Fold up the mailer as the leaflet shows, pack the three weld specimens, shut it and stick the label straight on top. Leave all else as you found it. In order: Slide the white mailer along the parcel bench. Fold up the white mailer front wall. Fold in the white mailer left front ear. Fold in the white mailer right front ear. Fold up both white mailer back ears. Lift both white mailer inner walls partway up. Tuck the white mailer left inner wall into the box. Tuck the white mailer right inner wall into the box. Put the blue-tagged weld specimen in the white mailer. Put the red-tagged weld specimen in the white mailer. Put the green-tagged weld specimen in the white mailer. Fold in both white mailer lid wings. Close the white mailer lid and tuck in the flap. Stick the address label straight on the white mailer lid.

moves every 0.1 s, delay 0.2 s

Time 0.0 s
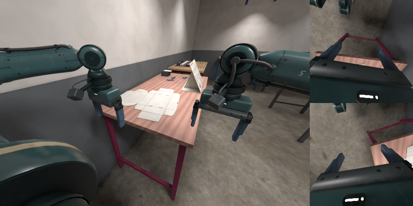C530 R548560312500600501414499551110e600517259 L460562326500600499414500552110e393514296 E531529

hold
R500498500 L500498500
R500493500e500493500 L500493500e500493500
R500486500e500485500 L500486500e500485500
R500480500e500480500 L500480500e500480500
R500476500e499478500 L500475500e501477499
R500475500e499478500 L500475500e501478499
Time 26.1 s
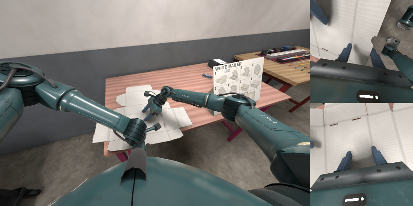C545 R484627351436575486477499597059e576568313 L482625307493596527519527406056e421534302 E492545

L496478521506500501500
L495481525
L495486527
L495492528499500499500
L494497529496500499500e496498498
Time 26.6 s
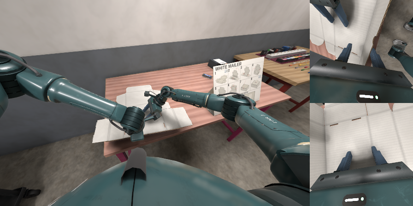C545 R484627351436575486477499597059e576568313 L480613317492593535519536409055e419527300 E492545

L494503530494500499500e496500499
L494508529494500498500
L495514525495500498500
L496519521497500499500
L497517514
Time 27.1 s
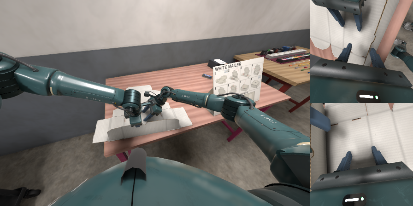C545 R484628351436575486477499597059e575568313 L478613332494596527519528406055e416527299 E492545

L499512506499500500500
L501502497499500500500
L503490486497500500500
L505486474497500499500
L507488467498500499500
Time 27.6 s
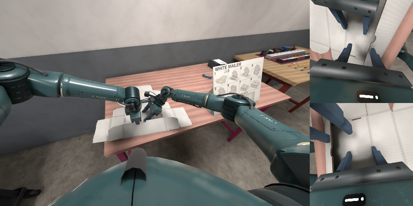C545 R484628351436575486477499597059e576568313 L477618337495597523520524405055e417531300 E492545

L507496465498500500500
L507503466e504497501
L505496473498500500500e503494500
L503481484497500499500e498488497
L501481492497500499500e496489496
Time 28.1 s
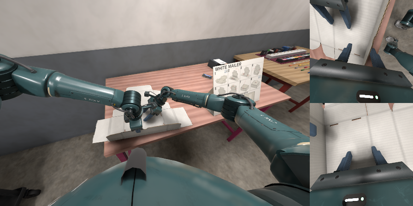C545 R484628351436575486477499597059e576568313 L480613320495598519520520404055e416527299 E492545

hold
hold
hold
hold
hold
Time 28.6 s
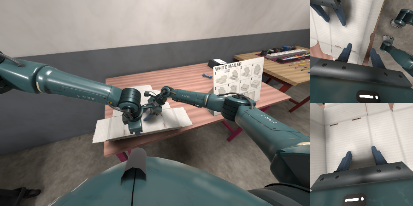C545 R484627351436575486477499597059e576568313 L481607315496599516520517403055e415523298 E492545

L500501501
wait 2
L500495501
L497491499500500499505
L485497489501499495500
L470506477503499491500
L461512470504500489500
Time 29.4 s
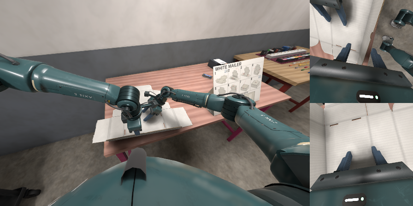C545 R483627351435575486477499597059e576568313 L480605315496599516520517403060e414522297 E492545

L458514466505500488500
L457516465505500487500e436519437
L460520468504500488500e445523430
Re499503499 L473535479502500492500e466538446
L485547492501500496508e487542473
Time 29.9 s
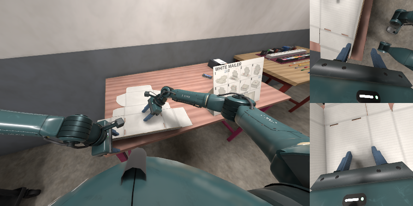C545 R484628351436575486477499597059e576568313 L459612297520595525525520405060e383530274 E492545

L488532506e496522489
L489508517500499500511
L494496523
L500494527499500500500
L507494529496502499500
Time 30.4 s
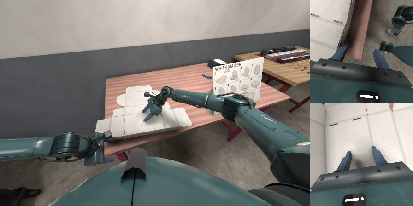C545 R484628351436575486477499597059e576568313 L451626298525593527527520406075e374543259 E492545

L512495528492503499500
L518496525494502499500
L521497521498500499485e518496527
L521498517e518497524
L520499513501500500473
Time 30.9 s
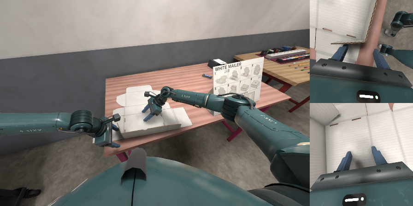C545 R484628351436575486477499597059e576568313 L457623311527595518524511404075e380539271 E492545

L519500508
L516501503500500500476
L513501500
L510501499500500500479
L508500498
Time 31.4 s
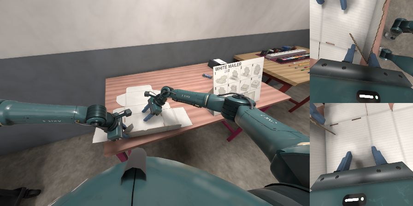C545 R484627351436575486477499597059e576568313 L467623316527595518524512404031e388539281 E492545

R502506497 L506500499500500499490
R511491497501502498500 L504500500500500499485
R522474495501504496500
R530464492504504494500
R535468484506503491500
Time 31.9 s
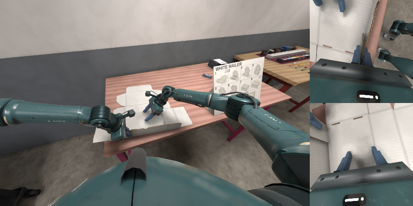C545 R487624350437577487479499598060e578567312 L470623315527595518524511404007e391540283 E492545

R537474479507503489500 L500501500
R537476477507503488500
R538476477507503488500
R537479477507503488500e528473485
R532491473506502491500
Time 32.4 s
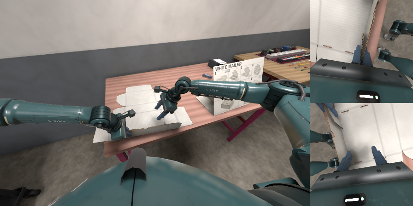C545 R506608340452588501484490598060e599551308 L470623315527594518525512404007e391540283 E492545

R525503471504501496500
R514506481
R504502494
R500500500
hold
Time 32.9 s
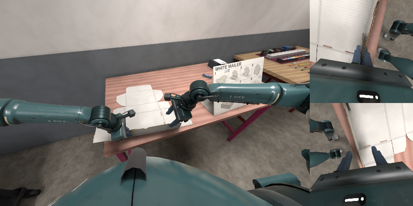C545 R519606328461592510486484598060e611545300 L470623315527594518525512404007e391540283 E492545

hold
hold
R500501500 L500500499
hold
R500501500
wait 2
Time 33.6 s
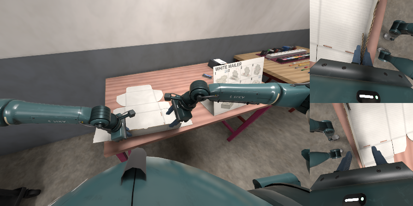C545 R519606328461592509486484598060e612545299 L470623315527594518525512404007e391540283 E492545

R513505482502501498500
R526511464504501497500
R530516459504501498500
R526523464504502498500
R517535478
R508543492501500499508
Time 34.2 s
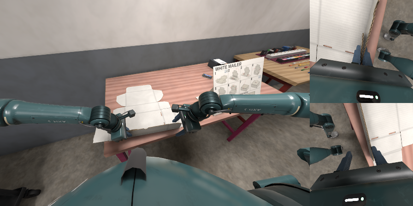C545 R527609318464592514487480597060e620546290 L470623315527594518525512404007e391540283 E492545

R504529507
R502508518500500500512e495498507
R496496523
R490493524499500500500
R484493523495498499500
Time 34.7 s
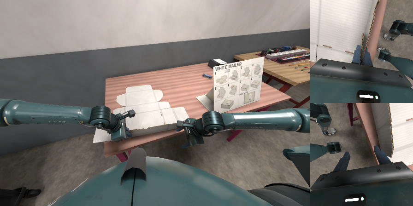C545 R533625314465592517488477597075e621550287 L470623315527594518525511404007e391540283 E492545

R478494521492497498500
R473495515494498499500
R472497510498499500485
R474498507
R476498505501500500470
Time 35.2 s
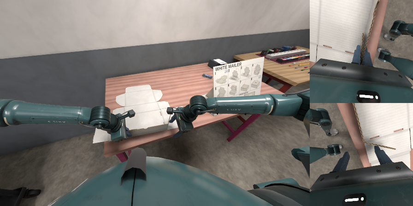C545 R524622325467594508485486598075e611550299 L470623315527594519526512404007e391540283 E492545

R480499500 L500500500500501500500
R484500497500500501474
R488501494
R491501494500500500476e493499505
R494501494
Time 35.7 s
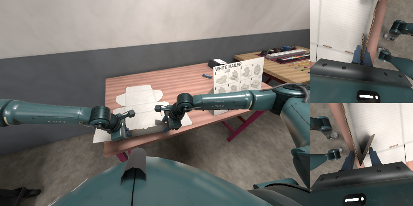C545 R512621327467594508485486598037e602552306 L470623315527594519525512404007e391540283 E492545

R496500496500500500479 L501500499500500500523
R498501498 L501500495
R498501498 L501501493500500500540
L498501497500500500532
L493499502500500500539
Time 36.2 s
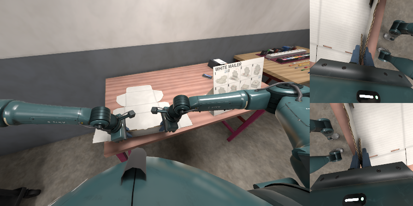C545 R509622324467594508485486598008e599552308 L470623314527594519524512404018e390540283 E492545

L487496504
R500501499500500500523 L482493504
R501501496 L479487502
R502501493500500501538 L477480500500500500488
R503501497 L480473498e486482480
